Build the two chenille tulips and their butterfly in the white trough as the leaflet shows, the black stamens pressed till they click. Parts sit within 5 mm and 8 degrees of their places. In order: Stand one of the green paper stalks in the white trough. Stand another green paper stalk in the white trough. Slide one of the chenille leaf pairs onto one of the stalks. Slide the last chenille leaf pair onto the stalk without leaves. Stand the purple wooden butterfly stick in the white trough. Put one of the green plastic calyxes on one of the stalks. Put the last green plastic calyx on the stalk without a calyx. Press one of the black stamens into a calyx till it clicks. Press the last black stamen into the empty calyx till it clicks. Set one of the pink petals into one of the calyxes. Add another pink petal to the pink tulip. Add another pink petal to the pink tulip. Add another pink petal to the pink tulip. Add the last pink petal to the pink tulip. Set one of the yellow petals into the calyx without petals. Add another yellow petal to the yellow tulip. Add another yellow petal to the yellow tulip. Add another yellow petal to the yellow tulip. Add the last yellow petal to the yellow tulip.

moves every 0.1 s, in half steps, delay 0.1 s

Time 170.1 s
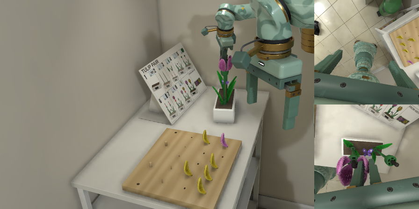C529 R564634595497597522494478597022e638579580 L552590398501600500467501594110e609539354

hold
hold
hold
R501478494
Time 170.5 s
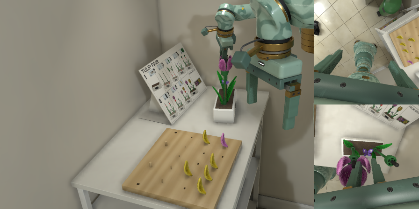C529 R564634595497597522494478597022e638579580 L552590398501600500467501594110e609539354

R502454488
R497434481500496500500e494480499
R488430474500492500500
R469458454498482500500
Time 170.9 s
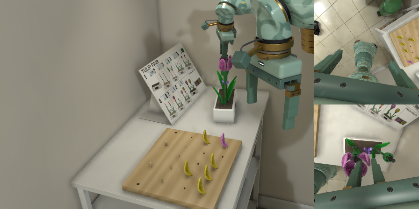C529 R564626593496597522493477597022e638576580 L552590398501600499467501594110e609539354

R452494435498470500503
R448526422498464498500
R451546417498462498500e450524508
R459556416498462500500
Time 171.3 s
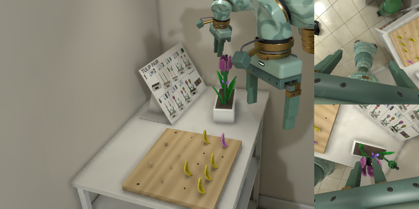C529 R555623580493598521473478594025e630574581 L552590398501600499467501594110e609539354

R467562417500464500500
R477568419500464500500
R483570418498464500500
R490572417498466500500
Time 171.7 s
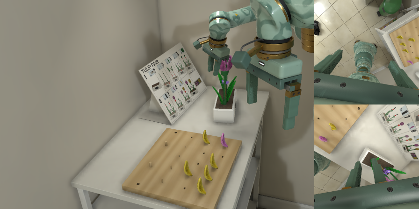C529 R548637561489598518448479583025e619579581 L552590398501600499467501594110e609538354

R496574418498466500500
R503576421498466500500e451518492
R509576422498468500500e451522492
R513576423500468500500
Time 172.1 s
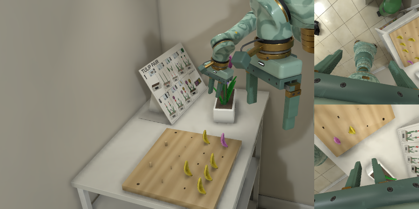C529 R547653543486598513428481567025e608582580 L552590398501600499467501594110e609539354

R517578426500470500500
R519576434498474500500
R520570444498478500500
R517554462500484500500
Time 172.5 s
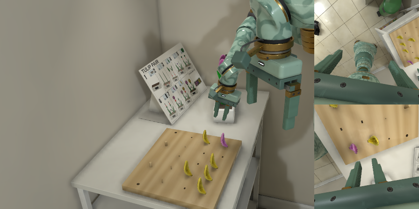C529 R550670527484598509415481549025e595586577 L552590398501600499467501594110e609539354

R510536479500492500500
R504518490498496500500
hold
R502500500500500500500
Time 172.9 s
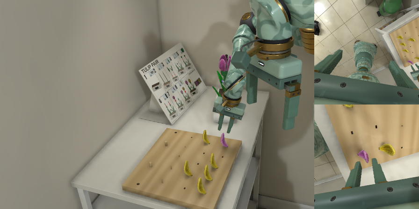C529 R553679521484598508411482542025e589590574 L552590398501600499467501594110e609539354

hold
hold
R498512502498504500500
R497528504498506502500
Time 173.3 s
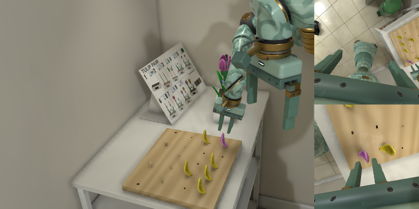C529 R553679521484598508411482542025e589590574 L552590398501600500467501594110e609539354

R497538504498504502500
R495540503498504500500
R496530501
R498518502
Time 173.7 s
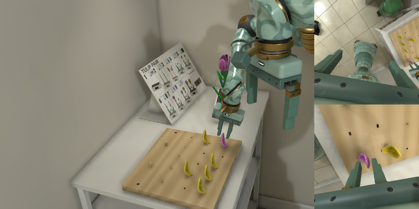C529 R552687522484599507413483546025e586592572 L552590398501600500467501594110e609539354

hold
R502502500
R500500498500500502482
hold
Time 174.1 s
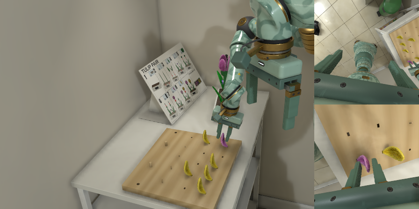C529 R552689522484599507413483546025e585593571 L552590398501600500467501594110e609539354

hold
R502500500500500500497
hold
hold
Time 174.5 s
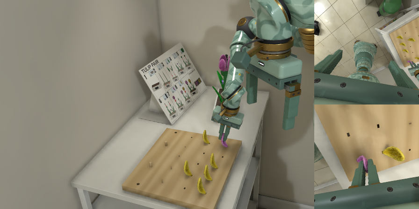C529 R552689522483598507413482547008e585593571 L552590398501600500467501594110e609539354

R502476500
R502448502
R497420508500500498500
R493402515500498498500
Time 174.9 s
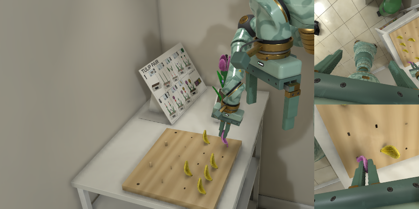C529 R552684522483598506413482547008e588591573 L552590398501600500467501594110e609539354

R487394530
R481398543500496500500
R477404555500494500500e560482518
R475408563500494500500e557490514
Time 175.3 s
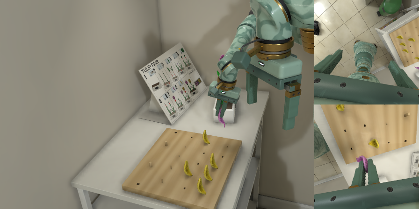C529 R549662528483598506412482544007e600584578 L552590398501600500467501594110e609539354

R478412569500494500500
R481416574500494500500
R485418579502494500500
R488422581502492500500
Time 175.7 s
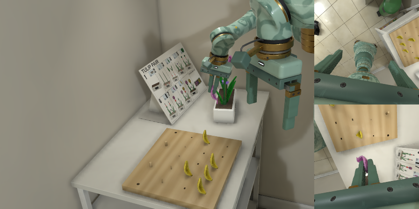C529 R544643543482598505410481540007e612581581 L552590398501600500467501594110e609539354

R496426586500492500500
R503428590500492500500e536492502
R511432589502492500500
R517436592502490502500
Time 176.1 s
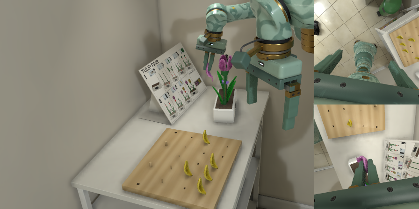C529 R542627562481598505408481534007e620579581 L552590398501600500467501594110e609539354

R527444594502490500500
R535452591502492500500
R542466588502492502500
R543486582502492502500e539496494
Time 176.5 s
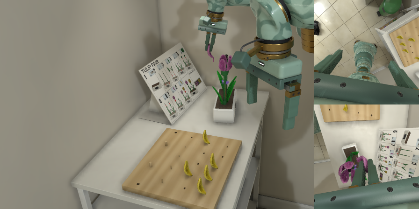C529 R548614582480598505406480527007e629574581 L552590398501600500467501594110e609539354

R531520556502494500500e529512497
R517548529e518520499
R506550511
R502536502
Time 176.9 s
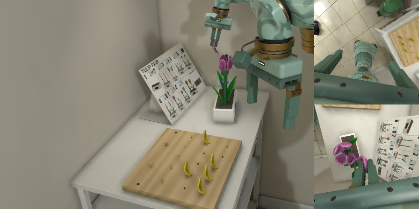C529 R554618595479598504405478523007e635575580 L552590398501600500467501594110e609539354

R500520498
R502510498
hold
R500500500
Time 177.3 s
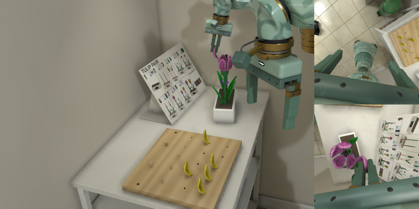C529 R555623595479598505405479523007e636577580 L552590398501600500467501594110e609539354

hold
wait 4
R502500498
R503502494
R505504493500502500500
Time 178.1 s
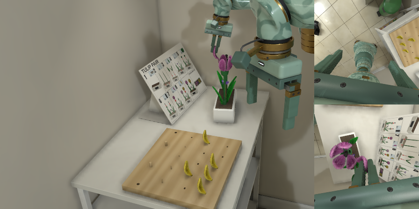C529 R555623595479598505405479523007e636577580 L552590398501600499467501594110e609539354

R506504491
R506504491500502502500
R505504493
R505504493500502500500
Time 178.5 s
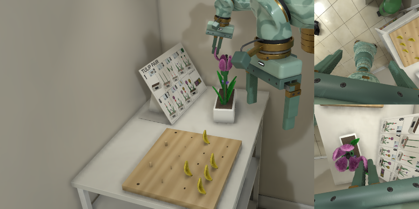C529 R556625593478598505406478525007e638578580 L552590398501600500467501594110e609539354

R505504493500502500500
R505504493500502500500
R505504493500502500500
R505504493500502500500
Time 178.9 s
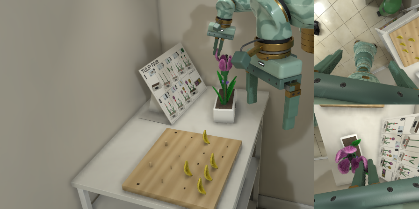C529 R557626592479598505406478526007e639578580 L552590398501600499467501594110e609539354

R503506492500502500500
R503508492500502500500
R503508494
R503506496500502502500
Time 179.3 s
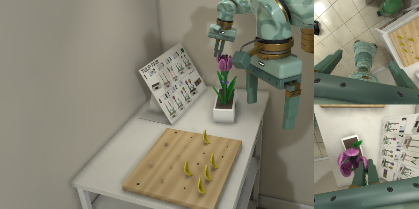C529 R557627590479598506406478527007e640579580 L552590398501600499467501594110e609539354

R503508496
R502508498
R502508500
R502508502e502512500
